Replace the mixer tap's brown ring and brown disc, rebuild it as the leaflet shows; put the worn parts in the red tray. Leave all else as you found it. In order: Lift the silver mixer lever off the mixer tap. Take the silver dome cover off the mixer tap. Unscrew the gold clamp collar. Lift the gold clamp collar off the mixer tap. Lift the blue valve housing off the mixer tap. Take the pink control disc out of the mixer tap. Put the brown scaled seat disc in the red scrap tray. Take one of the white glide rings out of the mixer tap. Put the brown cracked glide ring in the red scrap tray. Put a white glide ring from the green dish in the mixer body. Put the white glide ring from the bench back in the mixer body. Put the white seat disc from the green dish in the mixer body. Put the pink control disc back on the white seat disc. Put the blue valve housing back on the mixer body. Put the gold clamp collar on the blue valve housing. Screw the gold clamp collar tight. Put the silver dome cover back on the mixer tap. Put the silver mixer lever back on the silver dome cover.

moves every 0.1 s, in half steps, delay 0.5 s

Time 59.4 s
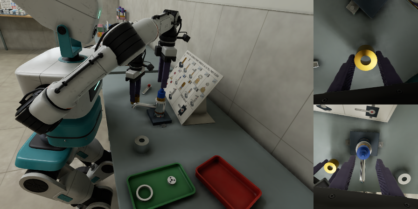C532 R517579431499600500524500403049e486522362 L484617456500600500465500406048e464541528

R500508500e497496500 L500500500
R500518500 L500504500
R500532500 L500510500
R502546501 L500516500
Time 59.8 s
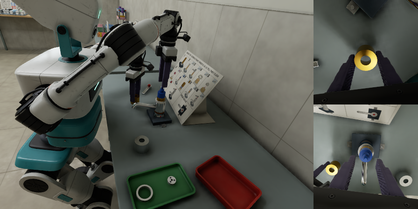C532 R518579432500600500524500403049e486523365 L484617456500600500465500406048e464541528

R500554500 L500516500
R500552500 L500514500
R500538500e505506496 L501510498
R500522500 L500506500
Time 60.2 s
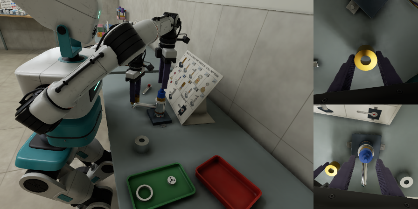C532 R518582432500600500524500403049e486522364 L484617456500600500465500406048e464541528

R500508500
R501502498500500500460 L500502500500500500510
R500500500500500500460
R500500500500500500460
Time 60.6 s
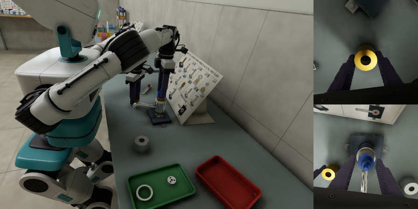C532 R518593432500600500524500403049e489526363 L484621456500600500465500406048e465542528

hold
hold
R500500500500500500490
R500498500500500500490
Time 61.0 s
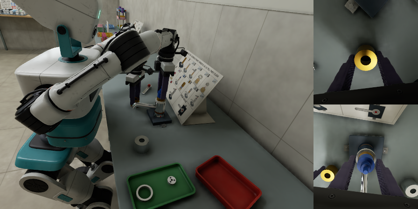C532 R518595432500600500524500403049e489526362 L484622456500600500465500406048e465543528

R500484500500500500490
R498466499 L500498500
R502446494 L500484500
R506436482500502500500 L501464498500500500481
R513458458500508500500e490482473 L506436495500496500500
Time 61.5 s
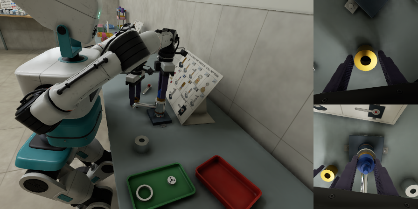C532 R518595432500600501524500403037e489526363 L484622456500600500465500406058e466543527

R524490433500514500500e498488449 L518412489500488500500e489460485
R534522409500520500500e506500423 L544406470500478500500e508450461
R538548394499526502500e509510413 L567412452500468500500e527448438
R536568393499528502500e509518413 L582422441502462501500e539452422
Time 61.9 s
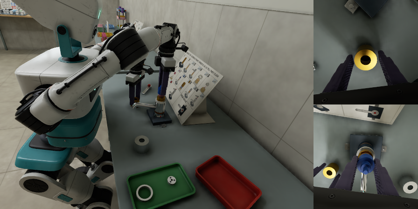C532 R518588432500600501524501403037e488524362 L484620456500600500465500406058e465542528

R537576398498528499500e507524419 L590434437500462500500e544462413
R535582404498526499500e504528426 L591458435500464500500e544476413
R531586409499526502500e503530435 L587480442500470500500e543488417
R526588423500524500500e505532449 L566496457500482497500
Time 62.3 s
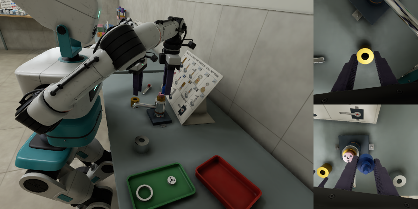C532 R523584418501600501514501401037e487522351 L489603452500600500474500403039e464534523

R520586443500520500500e507532463 L540504472500492497500
R512566467 L518506489
R507542483498504499500 L507504498
R502520494
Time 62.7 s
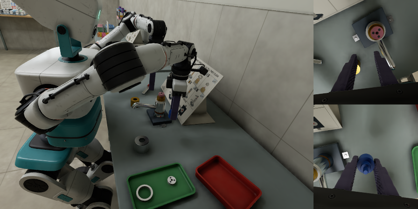C532 R531601395500600500493500400037e488527333 L508588439499600500502500400039e473526505

hold
hold
hold
R500508500 L502508501
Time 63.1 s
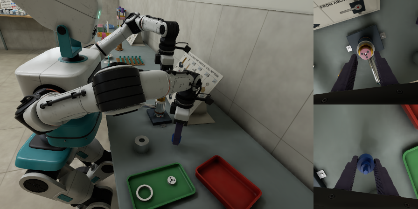C532 R535619382499600501479500402037e490534324 L518588432499600500510500401039e478526495

R500518500 L502518501
R500522500 L500522500
R502520501 L498520499
R500512500 L500514500
R501506498500498500511 L502506501500500500460
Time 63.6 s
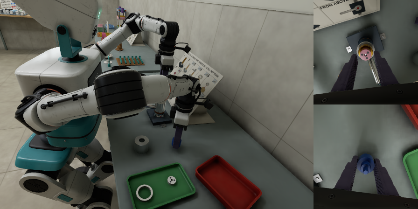C532 R536622381500600500478500402037e490535324 L518588432500600500510500401039e478526496

hold
hold
R500500500
R499496502 L500498500
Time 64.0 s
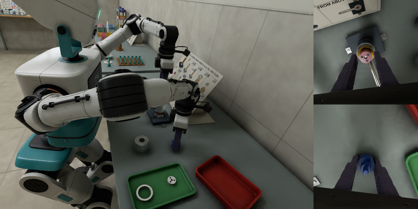C532 R536626381500600500478500402037e492537324 L518592432500600500510500401039e479527496

R499486502 L498486499
R500470500 L497470500
R501442498e486474499 L493456510500498500500
R499420502500500500492e480466503 L485454524500494500500
